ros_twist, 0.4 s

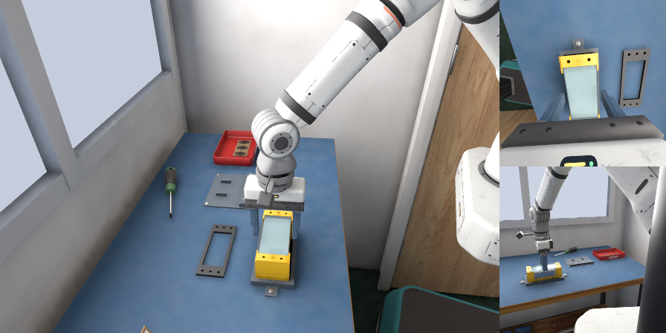R 515 348 871, -1 -1 -100, 96 29 -1, 69. Camera 318 852 1371, 38 -76 -54, -90 -43 -3

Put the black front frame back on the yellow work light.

twist: {linear: {x: 0.109, y: 0.034, z: 0.025}, angular: {x: 0.00, y: 0.00, z: 0.00}}
gripper: {position: 0.069}
